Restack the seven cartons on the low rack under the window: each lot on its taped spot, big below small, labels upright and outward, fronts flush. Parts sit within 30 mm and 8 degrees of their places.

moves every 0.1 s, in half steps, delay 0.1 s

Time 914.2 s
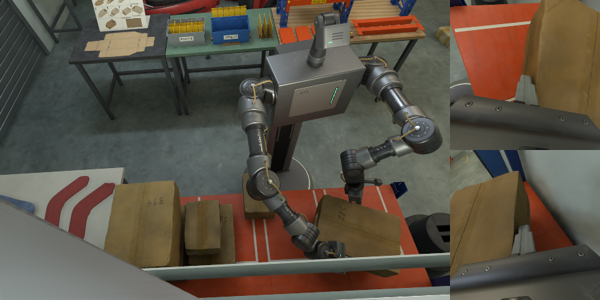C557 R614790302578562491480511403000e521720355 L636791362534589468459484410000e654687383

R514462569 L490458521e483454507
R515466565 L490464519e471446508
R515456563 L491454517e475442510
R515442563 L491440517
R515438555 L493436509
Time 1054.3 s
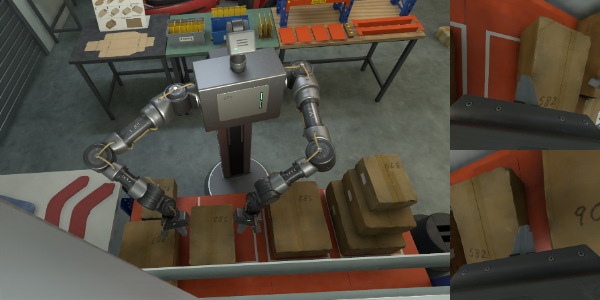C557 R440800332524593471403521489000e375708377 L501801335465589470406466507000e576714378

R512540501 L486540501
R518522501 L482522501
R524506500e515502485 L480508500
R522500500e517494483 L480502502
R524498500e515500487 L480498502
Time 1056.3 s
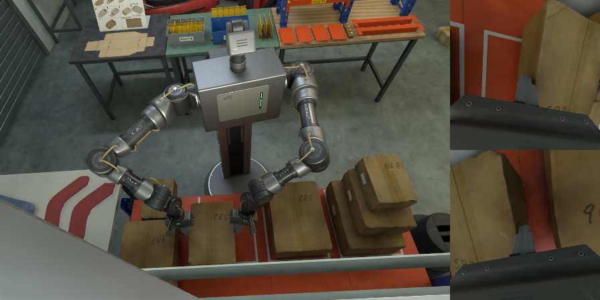C557 R445797332519594471402517490000e380704372 L498797335469590470405470505000e573708378

R587434519 L536436521
R601424522 L550426526
R606418525e562450459 L558420527
R606418525 L560418527
R606418527 L560418527e586444527
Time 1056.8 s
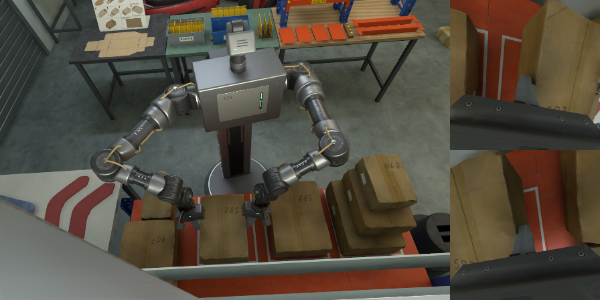C557 R459785336519594472402517490000e389697365 L513785339469590469405469506000e588699379

R608424527 L562424529e586446533
R612430529 L568430530
R620448532 L574448532
R626466532 L582466533
R628480535e617480473 L584482533
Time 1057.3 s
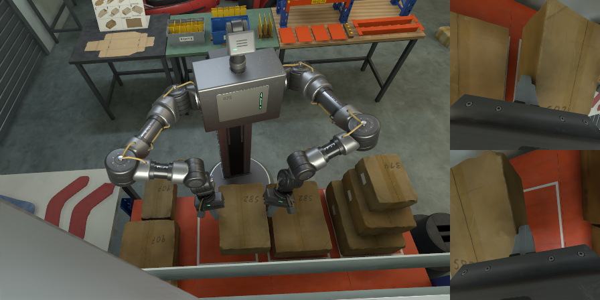C557 R483769343520594471402517490000e416684354 L537769346469590470405469506000e615687390

R628486533e622482482 L586488531
R628488535 L584490533
R627488537 L584490533e586506573
R627486537 L586490533e580504577
R628488535 L586490533e577504583
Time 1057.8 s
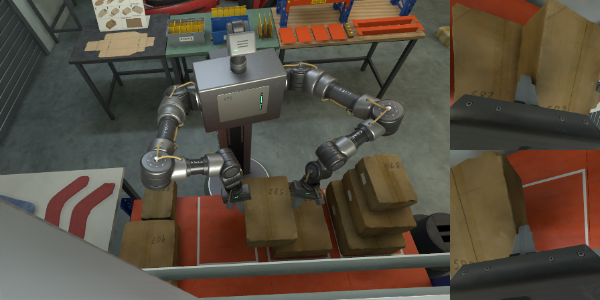C557 R509769350519594471402517490000e446680351 L563769353469590470405469506000e637687407

R628490535 L586490533e569508584
R624490534 L584492531e561506583
R614492533499498490500 L572494528498502506500e550508574
R596498528 L556500523
R568512522499498490500 L535514517
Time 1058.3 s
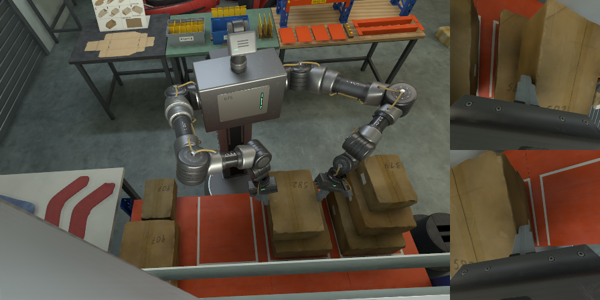C557 R534769357519594471402517489000e471681356 L588769360469590469405469505000e651689426

R543526514 L513526509
R522528506 L498528504
R512520503 L492518499
L488506501
R508500505
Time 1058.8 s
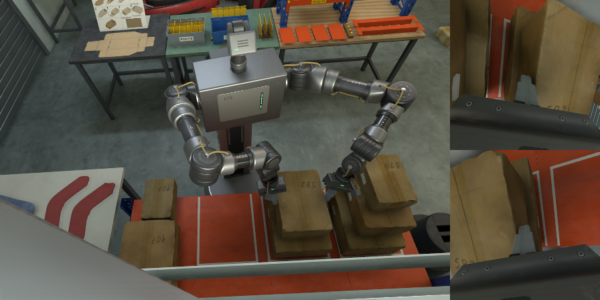C557 R540775359522593471402519489000e475687356 L594775361468589469405468506000e653693429

hold
hold
R504498500 L494500500
R498498500 L498500500
R490494499 L506494500
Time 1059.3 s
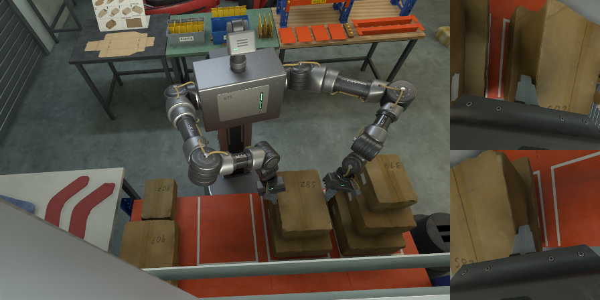C557 R540775359523593471403520489000e474687356 L594775362467589469406467506000e653693429

R484484499 L510486501
R484464495 L510464499
R487446489498498500500 L499446494
R480444472498496500500 L485442483500496500500
R470454453496494500500 L473454468498494498500
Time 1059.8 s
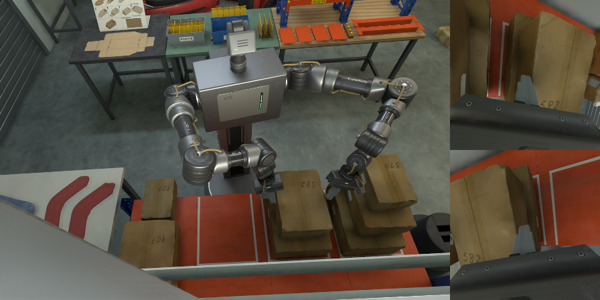C557 R537768358524593470403521488000e470683355 L595768361466589469406466506000e654691432

R456470430494494498500 L460468449498492496500
R447478413492492497500 L453476436498490496500e457472434
R443484413492490497500 L453482436496488496500
R450484424494490498500 L456484444496490496500
R462488445494494500500e444498495 L467488461498492496500
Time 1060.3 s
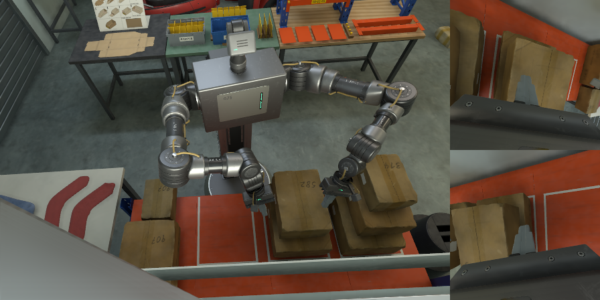C557 R524761338528590468405522479000e448679352 L584761347472589464405469499000e644684417

R477490462496496500500e466494499 L480490474498494498500
R492494481 L491496487
hold
R500500500
L500498500
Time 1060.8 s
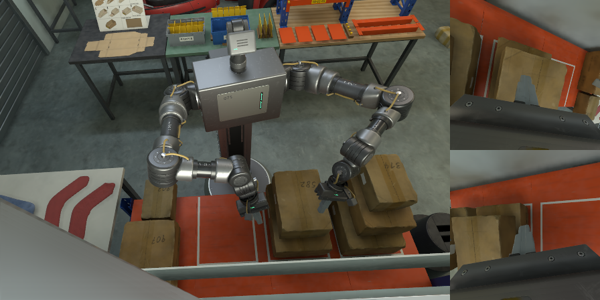C557 R522759333529590467405522477000e444678352 L582760343474589463405470496000e641683413

R498500500
hold
hold
B496500505
B490500514
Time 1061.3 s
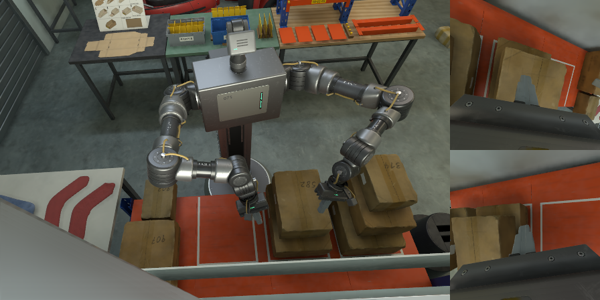C557 R521759333529590467405522477000e444678352 L581759343474589463405470496000e641683413

B482500525
R503496508 L503496508 B475499534
B467499543
B461498551
R500496504 L500498506 B456498559
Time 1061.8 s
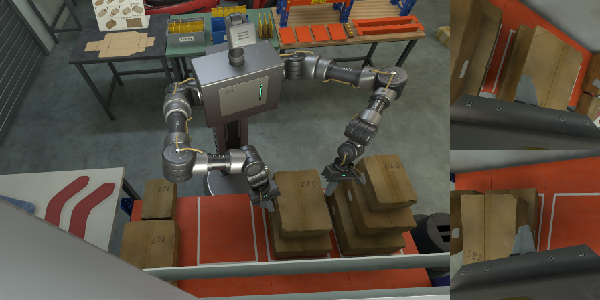C557 R538760351533590471409522464000e458679359 L596760370479589460406470483000e644683447

B451497568
R500498502 B446497574
L500496506 B444496578
B442496582
R498498502 B441496584
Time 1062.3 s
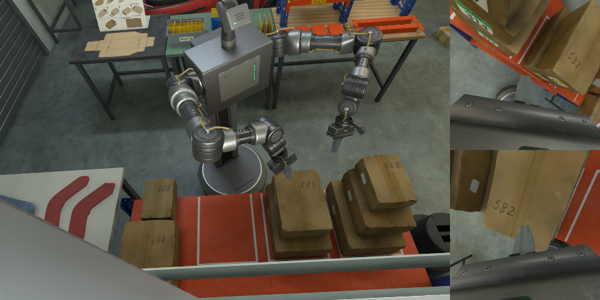C557 R559759387539590480421522443000e477678373 L610760419489589456413470461000e640683498

L498500500 B440495583
B441495583
B442496581
B446496575
L496498498 B451496570
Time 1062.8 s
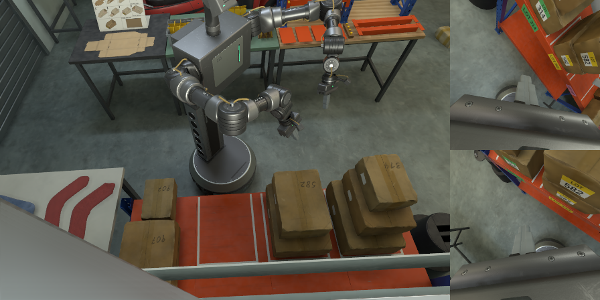C557 R571759436543590492441521422000e497678399 L611760482503589454428470437000e616683568

B454497565
B459497555
R498500496 B466498546
L500500494 B472498538
B480499526
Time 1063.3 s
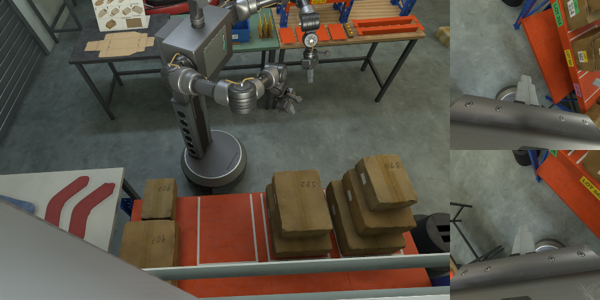C557 R571759472544590501459521412000e507678422 L600759526513589456443470423000e585683613

R500502494 B488499516
L505504490
R503504492 L505504492 B499499497
R502502496500500500500 B501499485
L500500500 B500499473
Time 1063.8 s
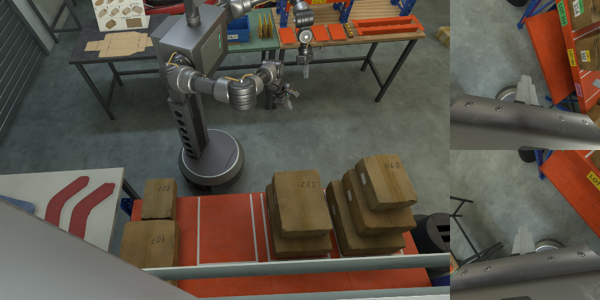C557 R569759477544590502461522411000e507678427 L597760531514589456445470422000e577683621

R496498500 L496498498 B500499460
B500499449
R496500496 L497498494 B500499438
R499502494 B500499431
R498502496 B500499424
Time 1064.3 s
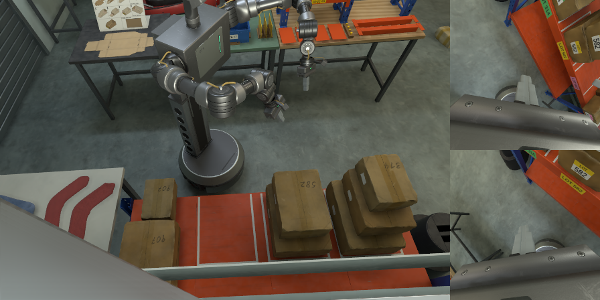C557 R555759456544590495446521418000e488678418 L592759504506589455433470433000e587683599

B499499420
B499499419
B499499418
L498498500 B499499420
B499499424
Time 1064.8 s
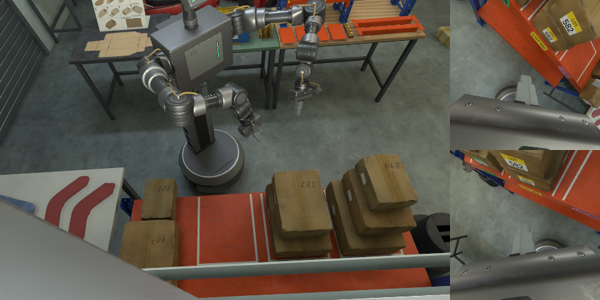C557 R524759428541590482425521437000e450678410 L574759463493589455416470455000e596683556

B499499430
B499499439
B499499447
L502500504 B499499458
R502498502 L504500504 B499499469
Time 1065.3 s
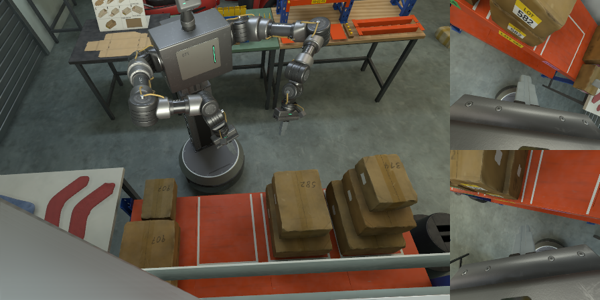C557 R495759413536590474413522456000e418679413 L551759436483589458408470475000e594683520

R504500500 B499499483
B501499491
R506500502 L504500504 B508499489
B518498477
R497502494 L497502494 B528498466
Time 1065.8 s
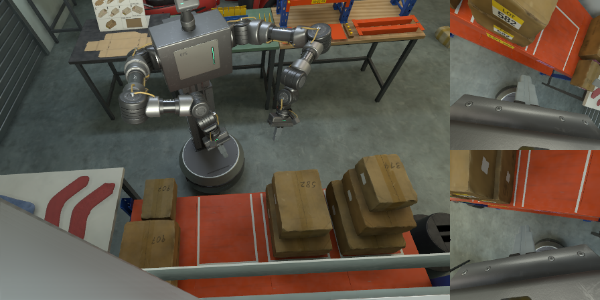C557 R486759408533590471410521462000e408679414 L544759428480589459406470482000e592683507

L493504485 B537498459
B546498450
B551497440
R500500500 L500500500 B554497434
B554497432
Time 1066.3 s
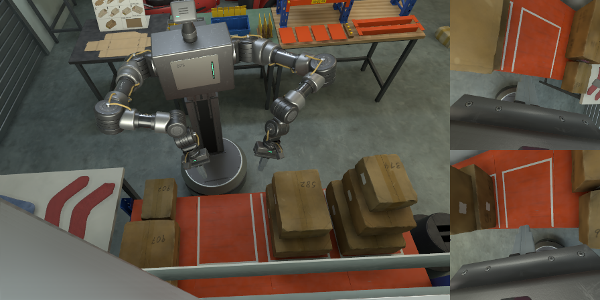C557 R462759380526590464404521483000e388678405 L522760387471589464405470502000e587683459

B553497434
B549498437
L498498502 B543499446
L502498504 B534499456
B525500467
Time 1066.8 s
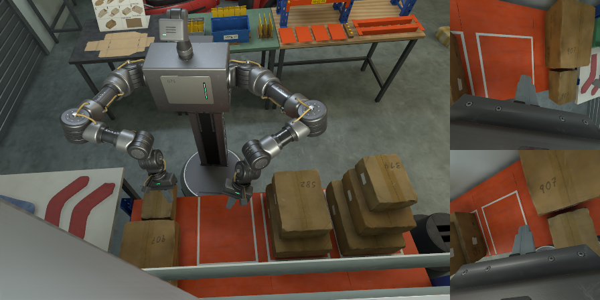C557 R427760355518590460403522506000e361679397 L488760347464589473408470525000e567683401

L505496508 B515500482
R503496506
R508496505
hold
L502498502
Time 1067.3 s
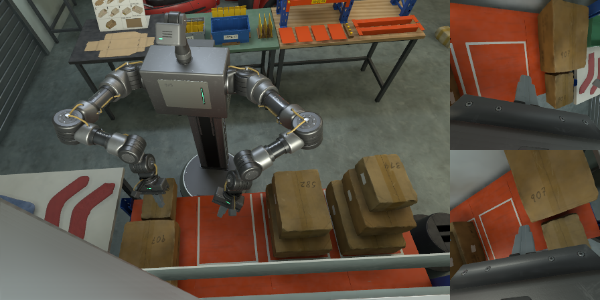C557 R422759352515590459403521510000e355678395 L482759341463589474409470529000e561683387

hold
hold
hold
hold
hold
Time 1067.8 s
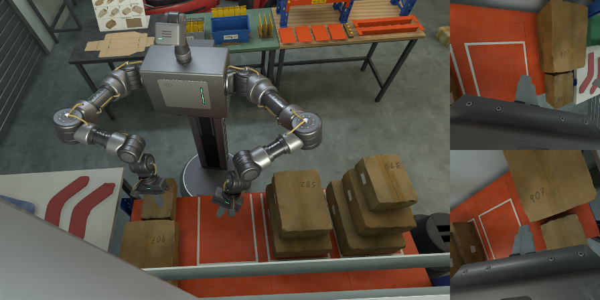C557 R421759352515590459403522511000e355678396 L481760341463589474409470529000e560683386

hold
hold
R485508489498498500500 L489506493500498500500
R472514478 L477514484498496498500
R451526462496494500500 L460526473496494498500
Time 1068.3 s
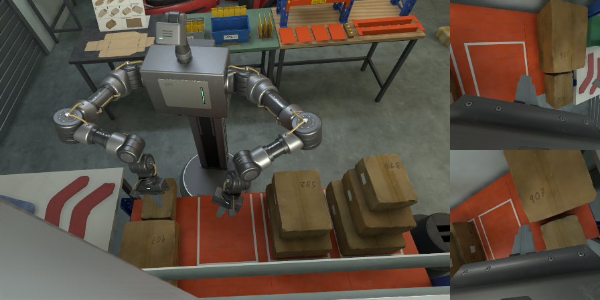C557 R420760351515589458403521510000e354679396 L480760340463589474409470528000e560683386

R434534446494492500500 L445534463496492498500
R419542435492490501500 L433542456496488498500
R411546430490490501500 L428544452496488496500
R411546430490490501500 L430546452494488496500
R411546430490490501500 L430546452494488496500
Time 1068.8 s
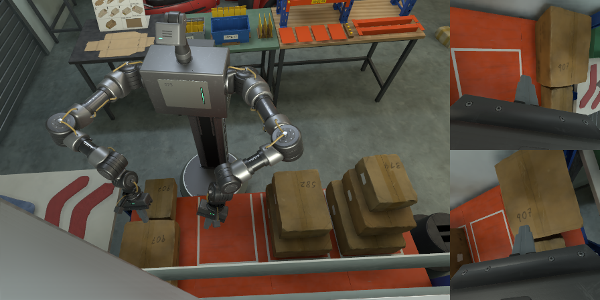C557 R402770336518587454402521501000e342688399 L465770330468589468406474522000e544688378

R413544431490488501500e464536517 L432546452494486498500
R413546431490488499500e475534512 L430544452494486498500
R412546428490490499500 L430544452494486496500
R411546430490490501500 L428546452494488496500
R415542433490490501500 L432542454494488498500
